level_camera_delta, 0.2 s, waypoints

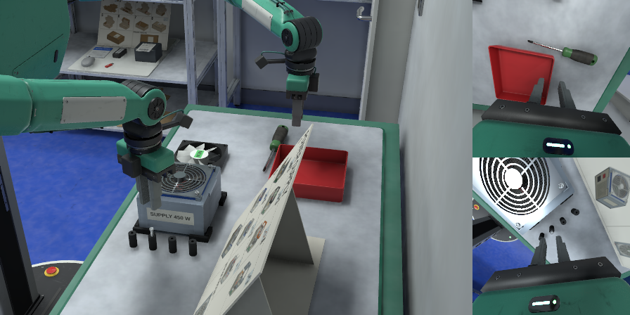R -169 669 956, 1 100 0, 76 -1 -65, 20. L 145 666 1294, 0 100 0, 21 0 98, 30. Base. Camera 795, 0 52 86, 100 0 0

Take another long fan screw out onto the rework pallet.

R515486521500539500500 L500500500500500500500 B500500500
